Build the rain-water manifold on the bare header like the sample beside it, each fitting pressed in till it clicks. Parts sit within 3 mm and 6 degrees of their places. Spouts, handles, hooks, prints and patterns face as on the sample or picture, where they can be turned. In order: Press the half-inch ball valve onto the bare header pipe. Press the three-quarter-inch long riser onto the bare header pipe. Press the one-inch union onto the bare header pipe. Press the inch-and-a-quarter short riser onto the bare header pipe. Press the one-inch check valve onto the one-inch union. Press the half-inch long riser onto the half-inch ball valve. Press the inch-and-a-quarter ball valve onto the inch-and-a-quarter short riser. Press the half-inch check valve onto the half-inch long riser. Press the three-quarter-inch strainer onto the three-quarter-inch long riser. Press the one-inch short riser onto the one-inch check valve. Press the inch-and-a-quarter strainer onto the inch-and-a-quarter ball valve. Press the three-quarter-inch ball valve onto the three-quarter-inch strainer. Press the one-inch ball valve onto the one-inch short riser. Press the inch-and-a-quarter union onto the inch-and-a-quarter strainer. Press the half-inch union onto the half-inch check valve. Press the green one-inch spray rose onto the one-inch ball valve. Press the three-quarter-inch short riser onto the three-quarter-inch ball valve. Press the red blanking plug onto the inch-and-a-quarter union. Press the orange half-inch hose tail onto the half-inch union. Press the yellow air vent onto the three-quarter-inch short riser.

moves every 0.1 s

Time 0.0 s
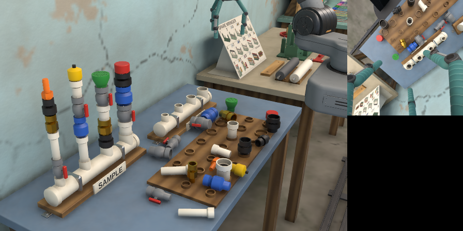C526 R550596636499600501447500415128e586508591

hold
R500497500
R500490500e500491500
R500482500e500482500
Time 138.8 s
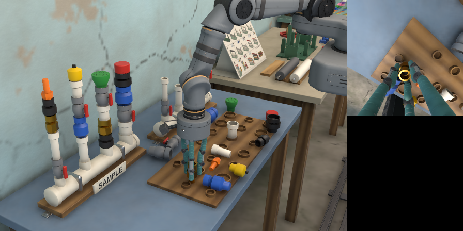C526 R513675514499600500424499565031e540550526

hold
hold
R500496500
R500490500
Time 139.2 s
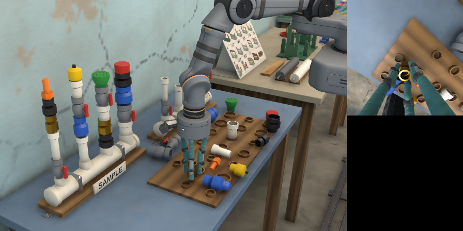C526 R513674514499600500424499565031e541550527

R500480500
R500472500
R500472500500500500500
R501478500e508484505
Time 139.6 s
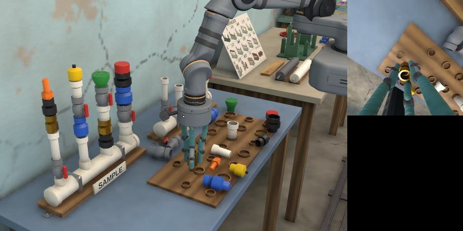C526 R513663514498600500424499565031e543541528

R500488500e506493504
Re501498501
hold
hold
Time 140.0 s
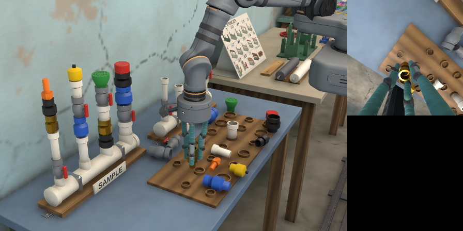C526 R513661514499600500424499565031e544539529

R498495506500502500500
R496489513500504499500
R494481524501508497500
R491475532502510497500
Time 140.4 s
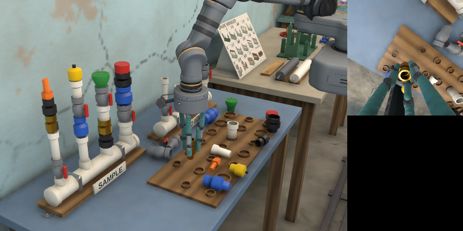C526 R511655521501600501430500572031e544535533

R489472537502512497500
R488471541502513497500
R487471542501514498500
R487471542501514499500
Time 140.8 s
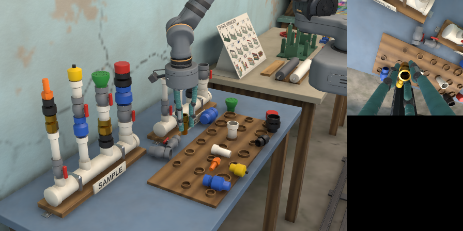C526 R506643539505600501446502584031e543528545

R487472542501514499500
R487472542501514500500
R487473542501513501500
R487473543500514501500
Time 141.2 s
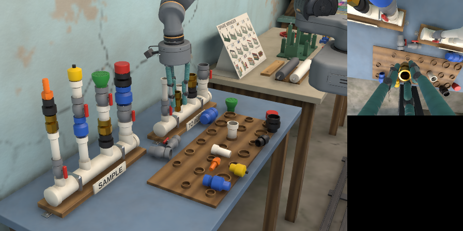C526 R501630558505600501464501593031e545522558

R487474544500514501500
R486475544501513502500
R485476543501513502500
R486477543500513503500
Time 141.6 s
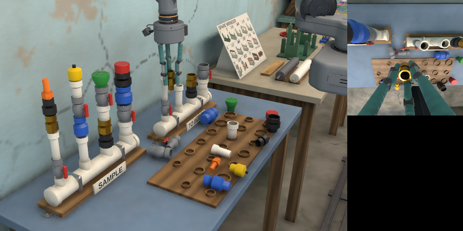C526 R496619578502600500484500599031e546519569

R486480543500513503500
R487483542501513502500
R490492533501510502500
R492501521501506501500
